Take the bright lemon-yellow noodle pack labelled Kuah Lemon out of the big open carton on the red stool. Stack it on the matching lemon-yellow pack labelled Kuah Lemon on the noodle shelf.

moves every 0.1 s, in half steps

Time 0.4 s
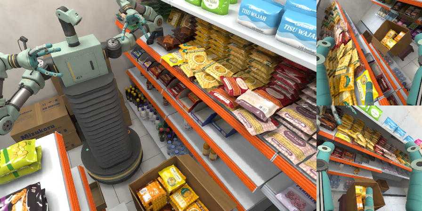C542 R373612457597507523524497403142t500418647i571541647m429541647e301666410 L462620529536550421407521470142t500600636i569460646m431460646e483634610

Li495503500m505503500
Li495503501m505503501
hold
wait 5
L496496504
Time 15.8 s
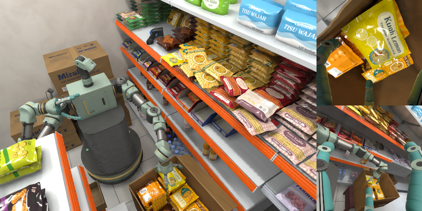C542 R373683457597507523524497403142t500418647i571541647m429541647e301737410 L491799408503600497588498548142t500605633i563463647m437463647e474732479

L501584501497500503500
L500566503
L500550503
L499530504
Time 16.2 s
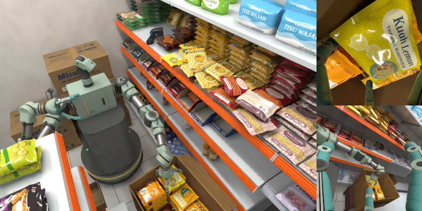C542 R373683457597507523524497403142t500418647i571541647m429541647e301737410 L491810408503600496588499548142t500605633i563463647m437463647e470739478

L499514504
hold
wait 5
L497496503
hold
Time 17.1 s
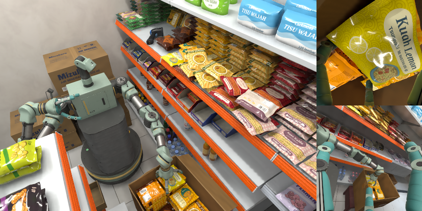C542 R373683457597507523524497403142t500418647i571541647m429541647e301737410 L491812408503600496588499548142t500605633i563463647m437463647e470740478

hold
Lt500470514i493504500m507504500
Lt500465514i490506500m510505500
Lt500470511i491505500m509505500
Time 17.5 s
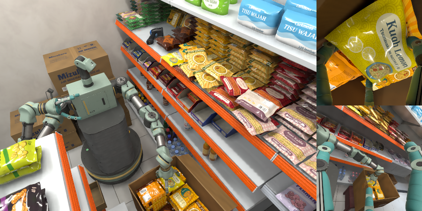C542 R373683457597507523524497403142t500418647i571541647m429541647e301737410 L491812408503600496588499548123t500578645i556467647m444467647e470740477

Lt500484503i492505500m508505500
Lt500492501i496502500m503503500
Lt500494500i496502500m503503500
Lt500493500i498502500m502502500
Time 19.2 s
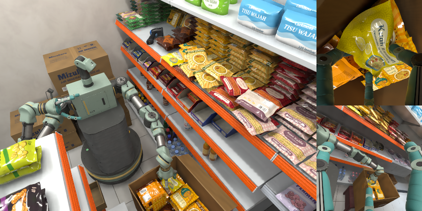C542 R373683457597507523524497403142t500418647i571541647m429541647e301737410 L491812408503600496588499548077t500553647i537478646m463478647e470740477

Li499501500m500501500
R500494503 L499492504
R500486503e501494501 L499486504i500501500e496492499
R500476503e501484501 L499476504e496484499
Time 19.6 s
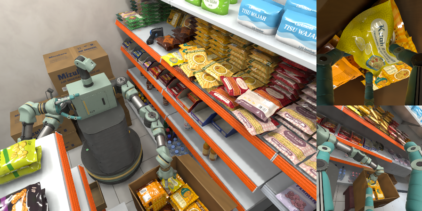C542 R373682457597507523524497403142t500418647i571541647m429541647e301737409 L491811408503600496588499548077t500553647i538478646m462478647e470740478

R501466504e501474501 L499466504e494472497
R501458504e501466501 L499456504i499501500e493462496
R500450503e501458501 L499448504e494454497
R500440503e501448499 L499438504e497448497
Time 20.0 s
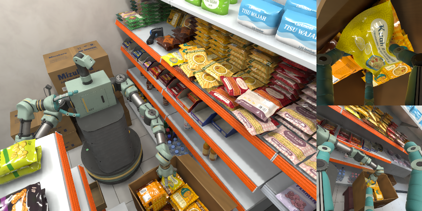C542 R373676457597507523524497403142t500418647i571541647m429541647e301731409 L491804408503600496588499548078t500553647i538478646m462478647e470735478

R500440503e501446499 L499438504e497448497
R500444503e500452500 L499444504e496452496
R500452503e501460501 L499450504e493456496
R500452503e501460501 L499450504e493456496
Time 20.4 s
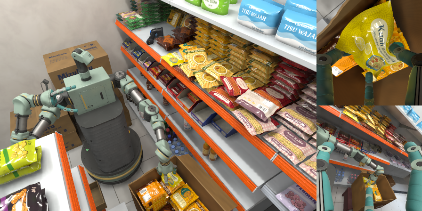C542 R373667457597507523524497403142t500418647i571541647m429541647e301722409 L491796408503600496588499548078t500553647i538477647m462478647e471727478

R500452503e501460501 L499450504e493454496
R501450504e501458501 L499450504e493454496
R501454504e501462501 L500452506e492456494
R500450503e501458501 L499448504e492454494
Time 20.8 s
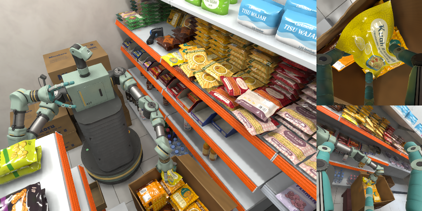C542 R373660457597507523524497403142t500418647i571541647m429541647e301715409 L491789408503600496588499548078t500553647i538477647m462478647e471719478

R500448503e501458501 L499448504e493452496
R500450503e501458501 L499448504e492454494
R500450503e501458501 L499448504e493452496
R500452503e500460503 L500450506e492454494
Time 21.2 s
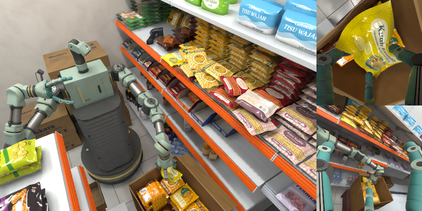C542 R373653457597507523524497403142t500418647i571541647m429541647e301708409 L491781408503600496588499548078t500553647i538477647m462478647e471712478

R500450503e500458503 L499450504e492452494
R499450504e500460503 L499450504e492454494
R499448504e501456501 L499448504e492454494
R500450503e501458501 L499448504e492454494
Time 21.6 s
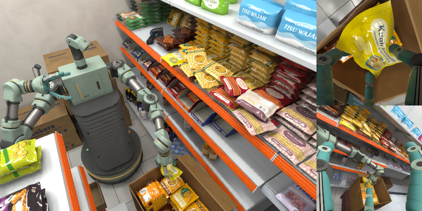C542 R373645457597507523524497403142t500418647i571541647m429541647e301700409 L491774408503600496588499548078t500553647i538477647m462478647e471704478

R501452504e501460501 L499450504e492454494
R501454504e501462501 L499452504e492456494
R501454504e501462501 L499452504e492458494
R500454503e501462501 L499452504e492458494
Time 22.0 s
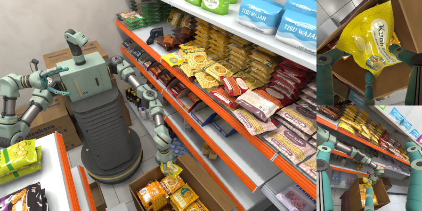C542 R373638457597507523524497403142t500418647i571541647m429541647e301693409 L491767408503600496588499548078t500553647i538477647m462478647e471697478

R500454503e501462501 L499454504e490458496
R500454503e501464501 L500454506e492458494
R500454503e500464503 L500454506e492458494
R500452503e501460501 L499450504e489454494
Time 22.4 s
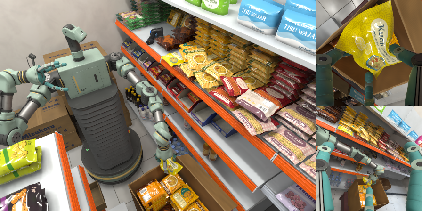C542 R373631457597507523524497403142t500418647i571541647m429541647e301686409 L491760408503600496588499548078t500553647i538477647m462478647e471691478

R499452504e500460503 L497450506e490454493
R500446506e501454501 L499444504e492450494
R500448506e501456501 L499446504e492452494
R501450504e501460501 L499450504e492454494
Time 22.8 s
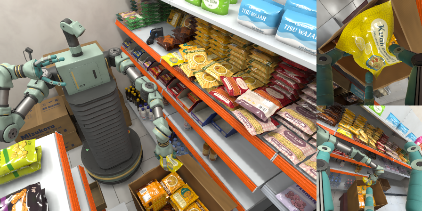C542 R373624457597507523524497403142t500418647i571541647m429541647e301679409 L491752408503600496588499548078t500553647i538477647m462478647e471683478

R500454503e500464503 L499454504e490456493
R500454503e501464501 L499452504e492456494
R500456503e501464501 L499454504e489458494
R500456503e501466501 L497454506e490460493
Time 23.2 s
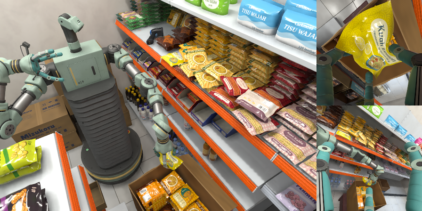C542 R373617457597507523524497403142t500418647i571541647m429541647e301672409 L491746408503600496588499548078t500553647i538477647m462478647e471676478

R501452504e501462501 L499452507e492456494
R501448504e501458501 L499448507e492452494
R501446504e501454501 L500444506e492448494
R499450504e500458503 L499446504e490452493
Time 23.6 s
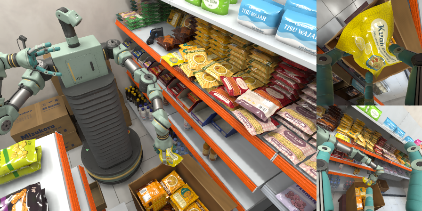C542 R373610457597507523524497403142t500418647i571541647m429541647e301665409 L491738408503600496588499548078t500553647i538477647m462478647e471669478

R499452504e501460501 L499450504e490454493
R499454504e501464501 L497454506e490458493
R500450503e501460501 L497450506e490454493
R501448504e501458501 L497446506e490452493
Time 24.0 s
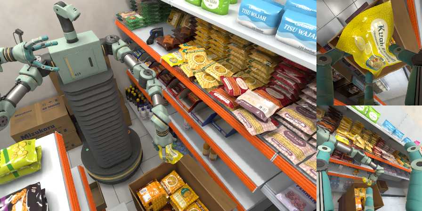C542 R373602457597507523524497403142t500418647i571541647m429541647e301657409 L491731408503600496588499548078t500553647i538477647m462478647e471662478

R501446504e500454503 L500444506e490448493
R501448504e500456503 L500446506e490450493
R500452503e500462503 L500452506e489454491
R500460503e500470503 L499458504e483458491
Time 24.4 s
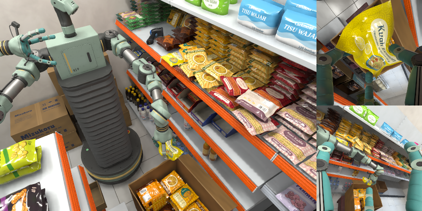C542 R373595457597507523524497403142t500418647i571541647m429541647e301650409 L491724408503600496588499548078t500553647i538477647m462478647e471654478

R500470503e499480504 L497468506e483468491
R500480506 L497478506e483478491
hold
hold
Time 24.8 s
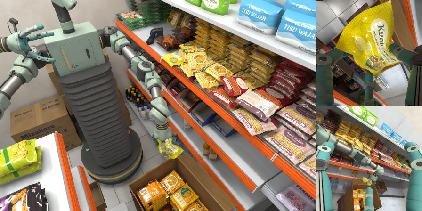C542 R373592457597507523524497403142t500418647i571541647m429541647e300646410 L491721408503600496588499548078t500553647i538477647m462478647e470650478

R500496503
hold
hold
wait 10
L500472508497498497500
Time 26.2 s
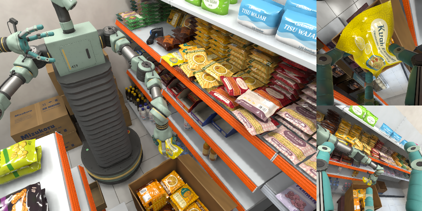C542 R373592457597507523524497403142t500418647i571541647m429541647e300646410 L491721408503600496588499548078t500553647i538477647m462478647e470649478

L501448513494496491500
L503414517492492486500
L506392523490488482500
L506372525489486477500
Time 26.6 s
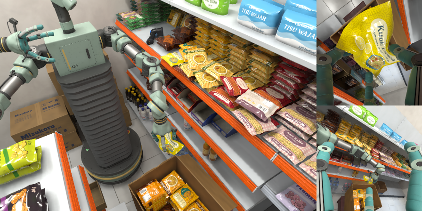C542 R373592457597507523524497403142t500418647i571541647m429541647e300646410 L491711409509599493586496551078t500553647i538477647m462478647e479645484

L507360527487486476500
L507354530485486476500
L507352533482488476500
L507354538477492474500
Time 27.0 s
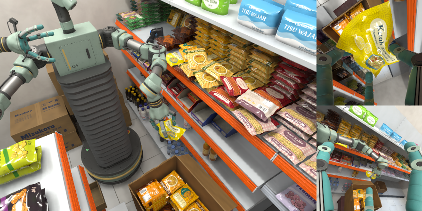C542 R373592457597507523524497403142t500418647i571541647m429541647e300646410 L493689413523596486581489558078t500553647i538477647m462478647e487633492

L505356545475496474500
L505362554469502477500
L504368561465508479500
L503386565460516483500
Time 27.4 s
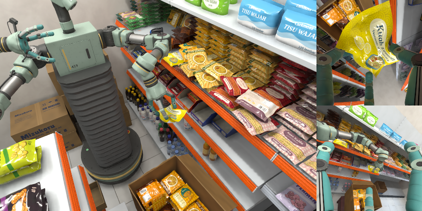C542 R373592457597507524524497403142t500418647i571541647m429541647e300646410 L494667419535589471579488560078t500553647i538477647m462478647e495622504

L501406566459522484500
L501430566460526489500
L500446565460530491500
L498464564463532494500
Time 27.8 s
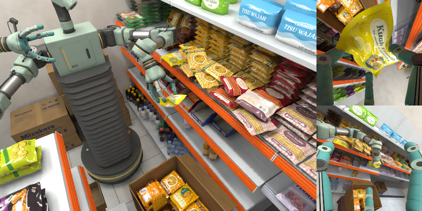C542 R373592457597507524524497403142t500418647i571541647m429541647e300646410 L495654429537577448586494551078t500553647i538477647m462478647e503622522

L496474564463534497500
L493482575465536498500
L488486590467538501500
L480488613477536506500
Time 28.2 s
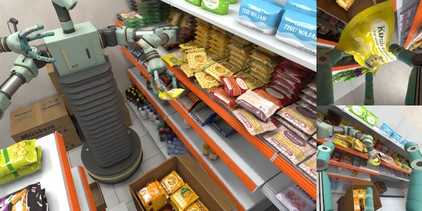C542 R373592457597507524524497403142t500418647i571541647m429541647e300646410 L494651439526565429594501535078t500553647i538477647m462478647e507630543

L471490630489532508500
L464492640501524513500
L460494644511516514500
L457498644524508516500
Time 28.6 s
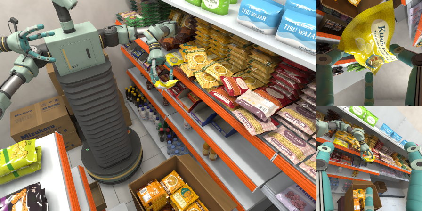C542 R373592457597507523524497403142t500418647i571541647m429541647e300646410 L489650459512563424597507521078t500553647i538477647m463478647e506631568

L456500643532502519500
L454502641541498519500
L453504640544496519500
L453504640547494519500
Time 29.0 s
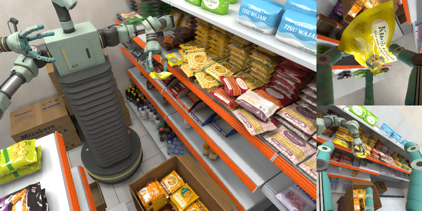C542 R373592457597507523524497403142t500418647i571541647m429541647e300647410 L482651482505577436597512523078t500553647i538477647m463478647e502627582

L454504641548492520500
L458504643549492519500
L466506641551492514500
L484506637551492509500
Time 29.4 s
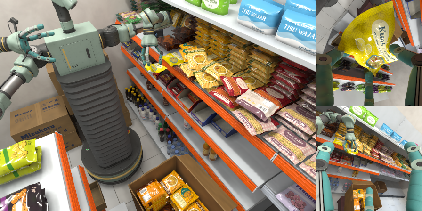C542 R373592457597507523524497403142t500418647i571541647m429541647e300647410 L476652504500590457594514530078t500553647i538477647m463478647e498626590

L502508633551490503500
L528510625551490495500
L549510615550490487500e489502525
L572512601548490480500
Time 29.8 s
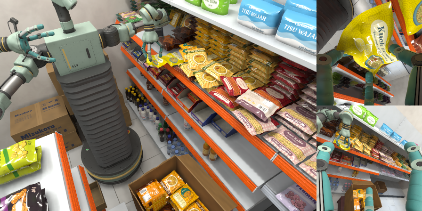C542 R373592457597507523524497403142t500418647i571541647m429541647e300647410 L479654524503598482593504537078t500553647i538477647m463478647e495625597

L587514588544492476500
L596522574537492475500
L597530564528494480500e470470538
L589540553518496487500
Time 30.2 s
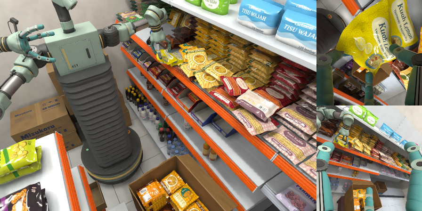C542 R373592457597507523524497403142t500418647i571541647m429541647e300647410 L493658537515599502590485540077t500552647i538478647m463478647e491624601

L576546543510498496500i507496500m492496500
L556544531503498503500t500506500i513493500m485491500
L542538523500500506500t500507500i513493500m483490499
L525526514t500507500i510495500m486493499
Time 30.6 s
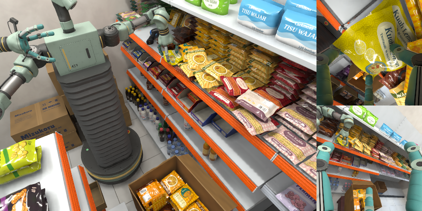C542 R373592457597507523524497403142t500418647i571541647m429541647e300647410 L504665543515599506590484540095t500555647i548472647m451471647e487622607

Lt500505499i507497499
Lt500504499
hold
Lm500502500
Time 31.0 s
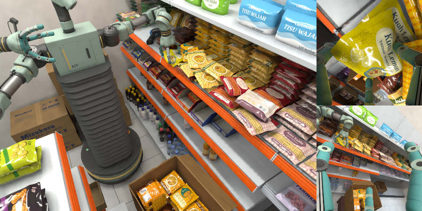C542 R373592457597507523524497403142t500418647i571541647m429541647e300647410 L506667544514599506590484540109t500560646i554469646m444467646e486622608

Li499501500m502502500
Li498502500m503503500
Lt500500501i497502501m503503501
Lt500499501i497502501m504504501
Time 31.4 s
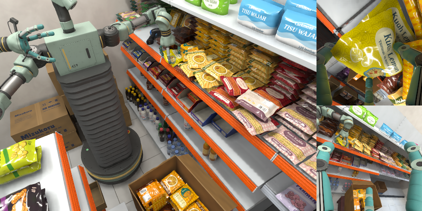C542 R373592457597507523524497403142t500418647i571541647m429541647e300647410 L506667544514599506590484540106t500560646i552470646m446469646e486622608

hold
Lt500498500i498502500m503504500
Li498501500m503503500
hold
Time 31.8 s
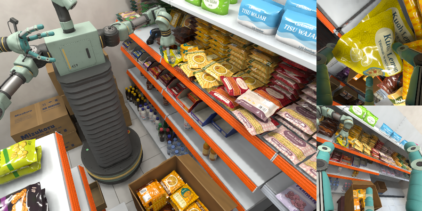C542 R373592457597507523524497403142t500418647i571541647m429541647e300647410 L506667544514599506590484540101t500559647i550471646m449471646e486622608

Lt500499500m503502500
hold
hold
hold
Lt500505501i503499501m496498501
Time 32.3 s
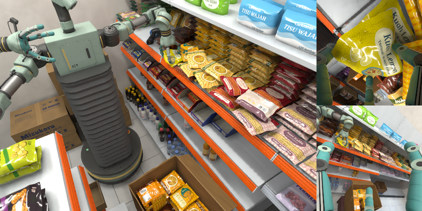C542 R373592457597507523524497403142t500418647i571541647m429541647e300647410 L506667544514599506590484540099t500558647i550471646m451472646e486622608

Lt500515500i512493500m487492500
Lt500526498i522488499m477486499
Lt500525497i524487497m475485497
Li519490495m486491498
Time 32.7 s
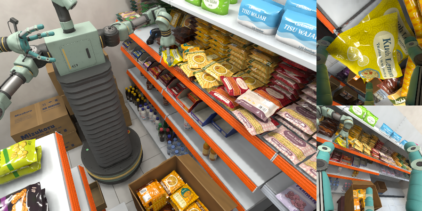C542 R373592457597507523524497403142t500418647i571541647m429541647e300647410 L506667544514599506590485540142t500585645i575457645m425457645e486622608

Lt500505499i505497499m499499500
Lt500498501i496502502m505503502
Lt500497501i493504503m504502501
Lt500497500i494503502
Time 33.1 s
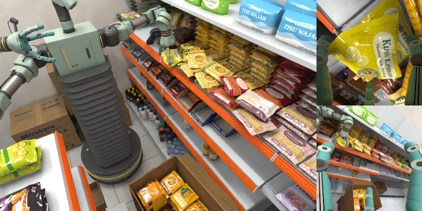C542 R373592457597507523524497403142t500418647i571541647m429541647e300647410 L506667544514599506590485540142t500585646i573458646m429459647e486622608

L494498500500498497500t500498500
L492498500501498496500t500498501
L487498499503496494500i499501500
L487498499503496494500
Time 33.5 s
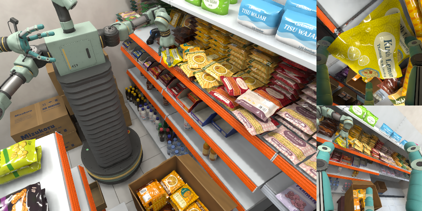C542 R373592457597507523524497403142t500418647i571541647m429541647e300647410 L505667544516598507589482541142t500582647i571459646m429459646e486622608

L487500499503496494500
L489500500503498494500i501500500
L492502500503498494500
L493502501503498492500
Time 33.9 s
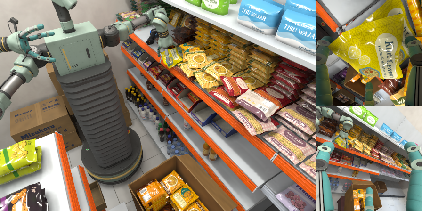C542 R373592457597507523524497403142t500418647i571541647m429541647e300647410 L504667543519598509588479542142t500582647i571459646m429459646e487622607

L496504501503498492500
L496504501503498492500
L497506503503498494500
L497506503503498494500
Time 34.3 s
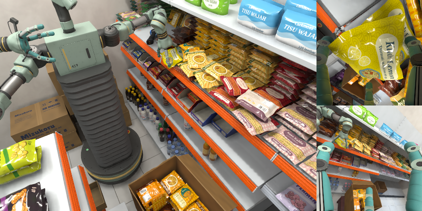C542 R373592457597507523524497403142t500418647i571541647m429541647e300647410 L504668543523597511587475543142t500582647i572459646m429459646e487622607

L497506503504498493500
L496504501
L497502500503500494500
hold
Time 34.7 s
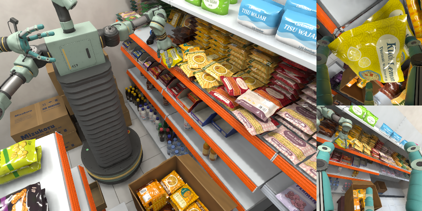C542 R373592457597507523524497403142t500418647i571541647m429541647e300647410 L504669544526596513586471543142t500582647i572459646m429459646e488621606

hold
hold
hold
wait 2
L497498500
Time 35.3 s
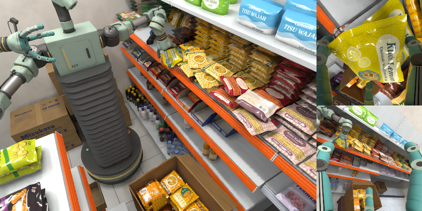C542 R373592457597507523524497403142t500418647i571541647m429541647e300647410 L504670544526596513586471543142t500582647i572459646m429459646e488621606

hold
hold
L497498500
L500496492500502500500
L501496482500506500500
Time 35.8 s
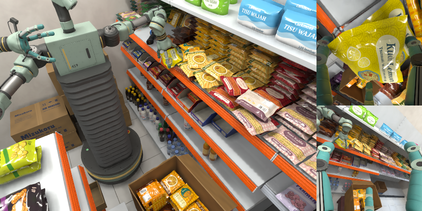C542 R373592457597507523524497403142t500418647i571541647m429541647e300647410 L504670543526596513586471543142t500582647i572459646m429459646e488621605

L499496476503510500500
L492498475506514500500
L485500479506516500500
L482502482506516500500
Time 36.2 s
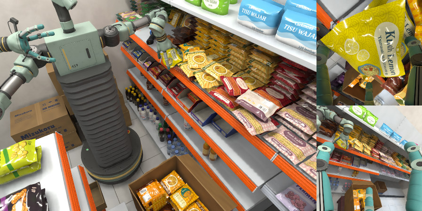C542 R373592457597507523524497403142t500418647i571541647m429541647e300647410 L503670539527595513588470537142t500582647i572459646m429459646e491622601

L480502486508514500500
L480504491508512500500
L480504500511510500500
L482506507511506500500
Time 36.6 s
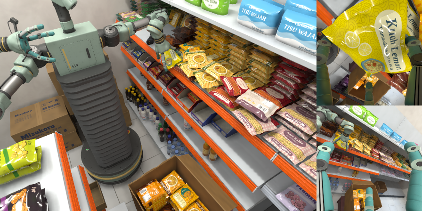C542 R373592457597507523524497403142t500418647i571541647m429541647e300647410 L501670537528595515591469529142t500582647i571459646m429459646e494623597

L487504510
L491502508506500500500
L496498504
hold
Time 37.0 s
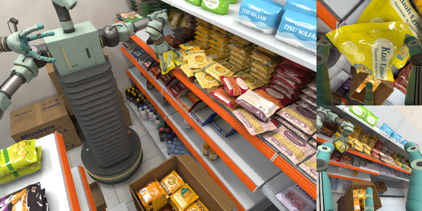C542 R373592457597507523524497403142t500418647i571541647m429541647e300647410 L499671539528594519591468527142t500582647i571459646m429459646e494623596

hold
hold
hold
hold
